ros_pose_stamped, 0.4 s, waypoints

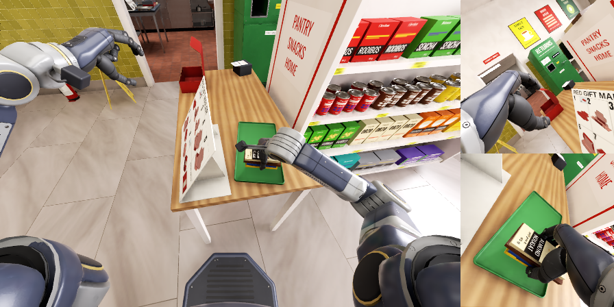R 467 -119 878, 0 0 -100, 100 -5 0, 49, tips 15 16 124, 21 81 125, 4 80 125, -13 81 122, -28 80 109. L 549 255 1183, 67 -24 -71, -66 24 -71, 62, tips 15 -8 124, 24 -85 125, 6 -85 125, -10 -41 66, -21 -39 60. Base. Head 0 50. Camera 110 1 1347, 64 0 -77, 0 -100 0
right_pose: {position: {x: 0.4673, y: -0.1194, z: 0.8781}, orientation: {x: 0.726, y: 0.688, z: 0.000, w: 0.000}}
right_gripper: {position: 0.0493}
right_thumb: {thumb_x: 0.0153, thumb_y: 0.0162, thumb_z: 0.1244}
right_index: {index_x: 0.0209, index_y: 0.0806, index_z: 0.1254}
right_middle: {middle_x: 0.0040, middle_y: 0.0805, middle_z: 0.1252}
right_ring: {ring_x: -0.0127, ring_y: 0.0806, ring_z: 0.1216}
right_little: {little_x: -0.0278, little_y: 0.0795, little_z: 0.1092}
left_pose: {position: {x: 0.5486, y: 0.2548, z: 1.1831}, orientation: {x: -0.530, y: 0.756, z: -0.314, w: 0.221}}
left_gripper: {position: 0.0619}
left_thumb: {thumb_x: 0.0150, thumb_y: -0.0082, thumb_z: 0.1245}
left_index: {index_x: 0.0235, index_y: -0.0851, index_z: 0.1253}
left_middle: {middle_x: 0.0061, middle_y: -0.0853, middle_z: 0.1254}
left_ring: {ring_x: -0.0097, ring_y: -0.0407, ring_z: 0.0663}
left_little: {little_x: -0.0213, little_y: -0.0393, little_z: 0.0597}
base: {forward: 0.0000, left: 0.0000, turn_left: 0.000}
head: {pan: -0.002, tilt: 0.872}

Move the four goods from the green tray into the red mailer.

right_pose: {position: {x: 0.4060, y: -0.1714, z: 0.9291}, orientation: {x: 0.708, y: 0.706, z: 0.000, w: 0.000}}
right_gripper: {position: 0.0351}
right_thumb: {thumb_x: 0.0163, thumb_y: 0.0412, thumb_z: 0.1185}
right_index: {index_x: 0.0211, index_y: 0.0650, index_z: 0.1233}
right_middle: {middle_x: 0.0043, middle_y: 0.0721, middle_z: 0.1239}
right_ring: {ring_x: -0.0126, ring_y: 0.0791, ring_z: 0.1213}
right_little: {little_x: -0.0279, little_y: 0.0796, little_z: 0.1092}
left_pose: {position: {x: 0.5482, y: 0.2544, z: 1.1834}, orientation: {x: -0.531, y: 0.756, z: -0.313, w: 0.221}}
left_gripper: {position: 0.0621}
left_thumb: {thumb_x: 0.0146, thumb_y: -0.0082, thumb_z: 0.1243}
left_index: {index_x: 0.0235, index_y: -0.0852, index_z: 0.1253}
left_middle: {middle_x: 0.0060, middle_y: -0.0854, middle_z: 0.1255}
left_ring: {ring_x: -0.0098, ring_y: -0.0407, ring_z: 0.0664}
left_little: {little_x: -0.0211, little_y: -0.0393, little_z: 0.0598}
head: {pan: -0.004, tilt: 0.871}
